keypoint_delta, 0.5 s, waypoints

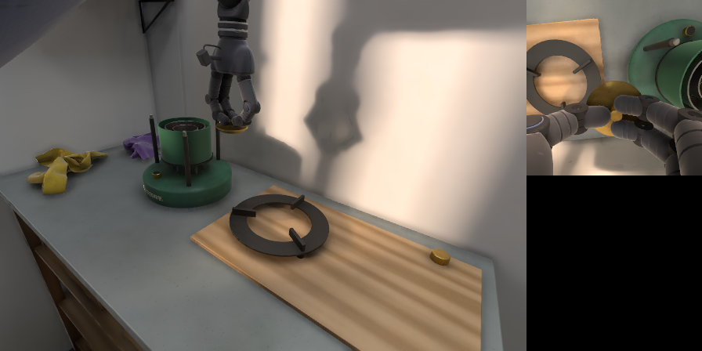R -61 176 603, 0 100 0, -70 0 72, 1, tips 0 -16 158, 15 9 160, -15 7 159. Camera 1239, 3 45 89, 100 -6 0

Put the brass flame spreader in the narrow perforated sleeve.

R383488578495500504502500498t500502499i500498498m500498499
